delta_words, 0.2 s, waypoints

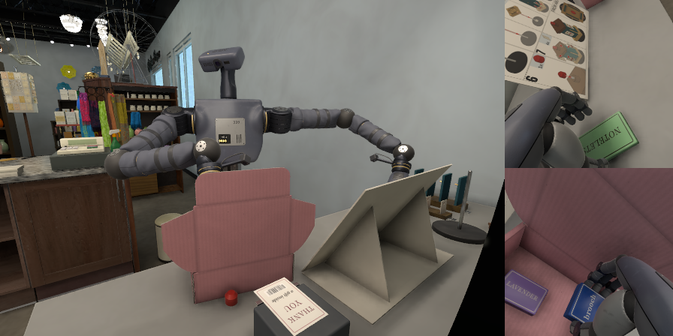R -76 289 553, 0 100 0, 30 0 -95, 47, tips 16 14 125, 21 76 125, 5 76 125, -12 76 121, -27 72 110. L 526 346 873, 0 100 0, 57 0 82, 65, tips 15 -7 125, 21 -86 125, 4 -87 126, -13 -87 121, -28 -88 110. Base. Camera 1262, 0 21 98, 100 0 0

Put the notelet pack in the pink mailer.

R right 0 close 15t500513499i500495499m500496499r500498499l500500500 L down 7 tipaway 0 open 1t500501500i500500500m500500500r500500500l500499500 B500500500
